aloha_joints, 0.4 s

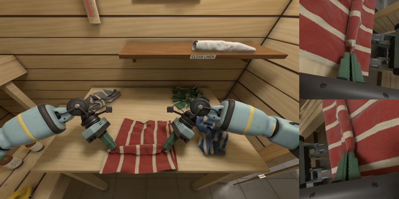R joints 100 43 -83 106 -62 69 -26, 400 -73 832, -42 60 -68, 85 0 -53, 2. L joints 90 52 -70 106 -63 80 -34, 401 158 831, -43 -59 -68, -85 1 53, 2. Torso joints 356. Base. Head 0 42. Camera 215 0 1263, 74 0 -67, 0 -100 0
[1.573, 0.913, -1.219, 1.848, -1.096, 1.400, -0.587, 0.02, 1.746, 0.746, -1.447, 1.849, -1.084, 1.197, -0.457, 0.02, 0.356, 0.000, 0.000, 0.000, -0.002, 0.732]

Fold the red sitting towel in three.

[1.562, 0.942, -1.211, 1.910, -1.173, 1.336, -0.608, 0.01, 1.748, 0.771, -1.454, 1.914, -1.185, 1.134, -0.453, 0.01, 0.356, 0.000, 0.000, 0.000, -0.004, 0.732]
